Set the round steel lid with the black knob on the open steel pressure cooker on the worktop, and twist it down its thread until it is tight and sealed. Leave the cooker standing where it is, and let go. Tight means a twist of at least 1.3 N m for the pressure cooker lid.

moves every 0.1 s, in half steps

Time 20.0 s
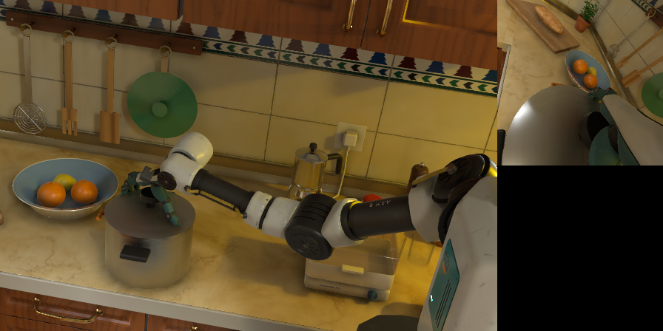C528 R470706564500600500430500572096t508463604i523632605m506634606r488631604l469625584e552663500

R500542496500544500500t511503504m495492505
R500544494501542502500t512503504i496493504m495491505
R500546496500538500500t514503504i496493504m496490505
R500546496500532500500t516503505
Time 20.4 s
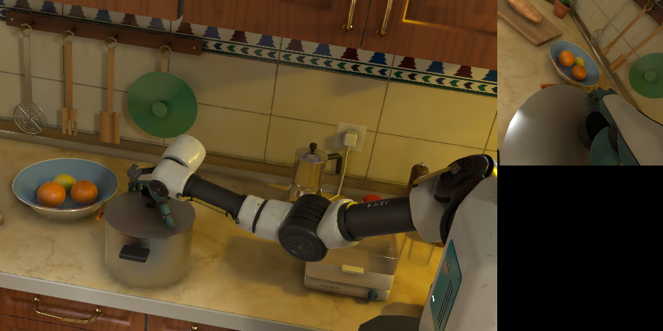C528 R470706564500600500446500584096t506463604i523632605m504633606r488631604l469625584e548662498

R500546494500526500500t517503505i495492505m497490506
Rt519504505m497489506
Rt520504505
Rt520504504i496491505m498488506
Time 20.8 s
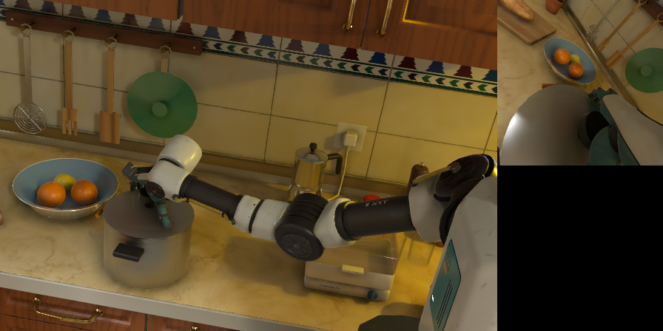C528 R469706564500600500450500587096t508463605i522632605m503633607r488631604l469625584e546661497

Rt521504504i496491506
R503548492500512500500t522504504i496491506m498487506
R503550490500518500500t522504504i496490507m498487507
R503552490500522500500t521505504m499487507
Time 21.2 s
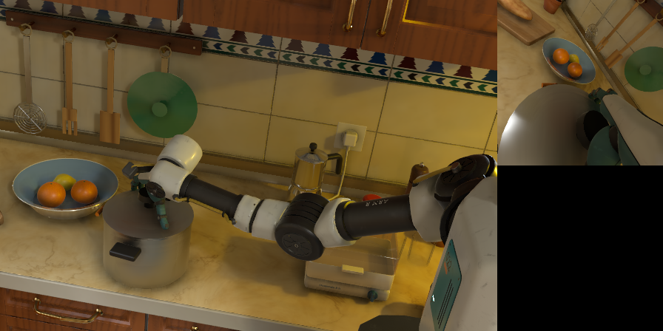C528 R469705564500600500452500588096t514462605i521631606m503632607r488631604l469625584e546661497

R503552490502522499500
R503552490501520497500m499487507
Ri496489506m500487507
Rt516506504
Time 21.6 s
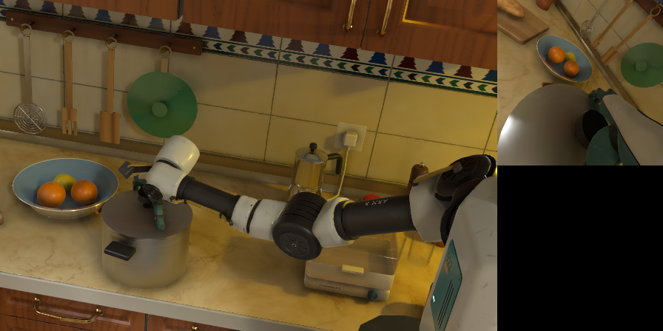C528 R469705564500600500457500590096t517462605i521631606m503631608r488631604l469625584e545660496

Rt515507503
Rm500486506
R503550490499510498500
R502534493499498498500t514507504m500486507
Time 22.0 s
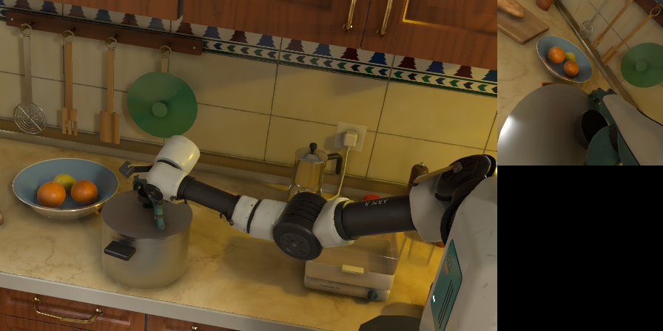C528 R469705564499600500456500590096t518462604i521630606m503631608r488631604l469625584e545660496

R502514495499488498500t513507504i496489507
R502486495499490498500t512507504m502486507
R500454494500498500500t504508504
R500420489t498506504i500492504m503490504
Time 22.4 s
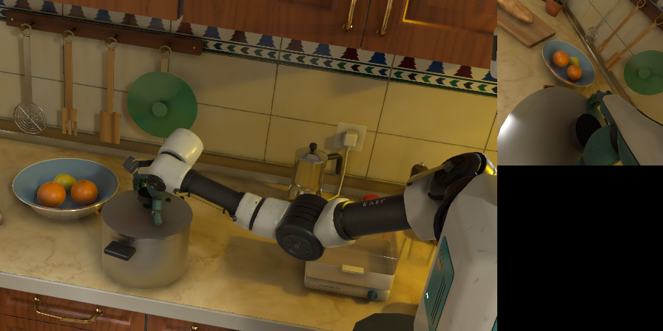C528 R469701565500600500450500586096t529469609i517621613m504619614r488631604l469625584e548662498

R505394490t489499500i501500500m502498501
R514386486t491495497i503508495m501509495
R526396479t490495497i503509494m500512494
R545416461i502507496
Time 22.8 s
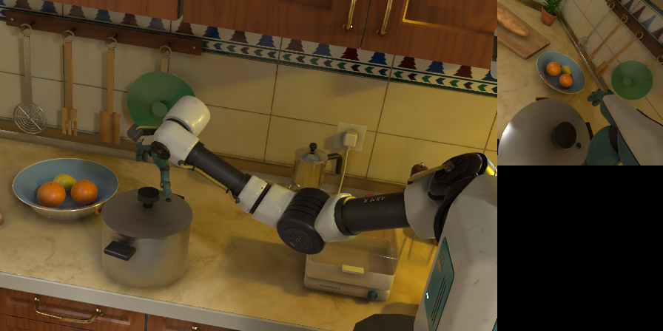C528 R471683562499600500451499587096t519465607i520627609m505625610r488631604l469625584e549661501

R558436450i501503498
R557456448m500502499
R546468459
R529484474
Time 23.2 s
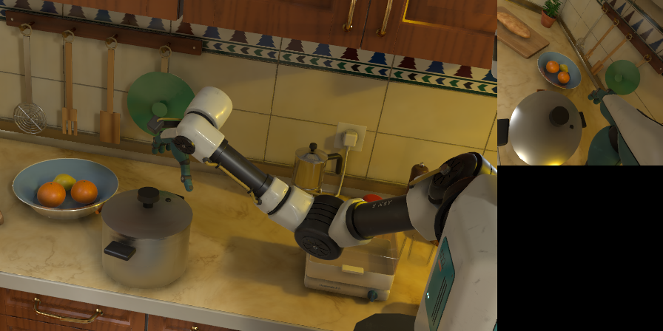C528 R482673553499600501451499587096t515464606i521629607m504630608r488631604l469625584e558665504

hold
R502498495
hold
hold
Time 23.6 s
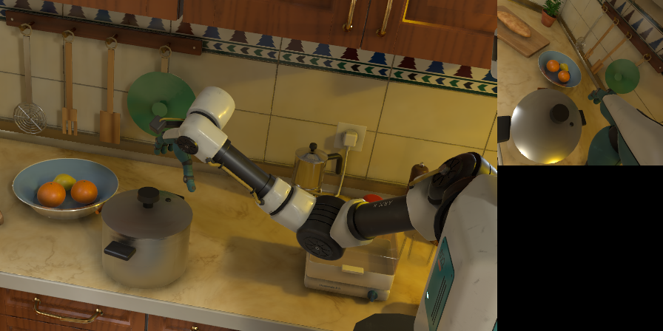C528 R483673553500600500451500587096t515464606i521630607m504630608r488631604l469625584e559666504

hold
hold
hold
hold
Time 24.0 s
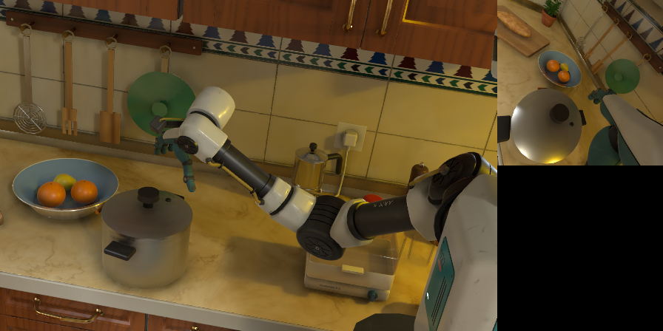C528 R483673553500600500451500587096t515464606i521630607m504630608r488631604l469625584e559666504

hold
hold
hold
hold
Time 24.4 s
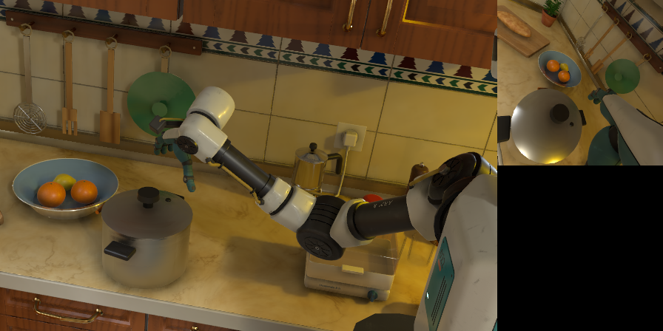C528 R483673553500600500451500587096t515464606i521630607m504630608r488631604l469625584e559666504

hold
hold
hold
hold
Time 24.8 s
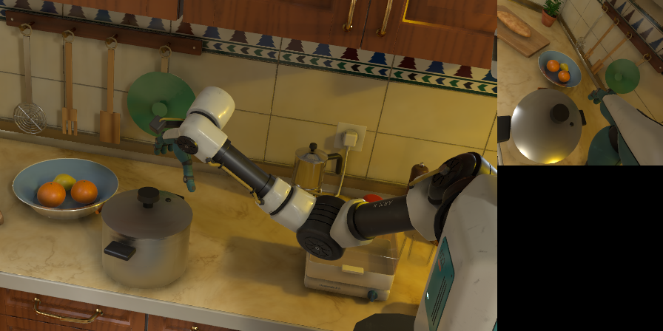C528 R483673553500600500451500587096t515464606i521630607m504630608r488631604l469625584e559666504

done
